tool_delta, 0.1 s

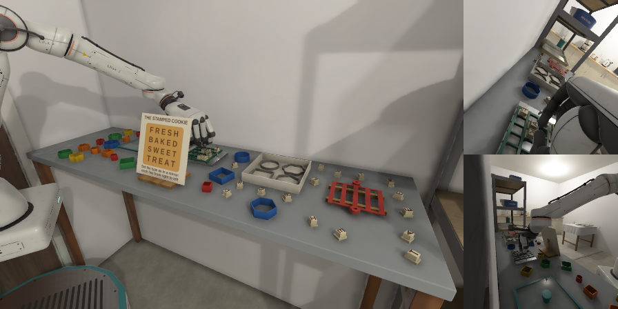R -121 328 842, 21 98 -5, 83 -21 -51, 1, tips 24 50 155, 26 80 157, 9 64 89, -15 60 80, -31 59 73. Base. Camera 1189, -1 39 92, 100 2 0

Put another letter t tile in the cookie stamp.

R505522464500500499507t500496500i499507500m500497511r501496507l501496505
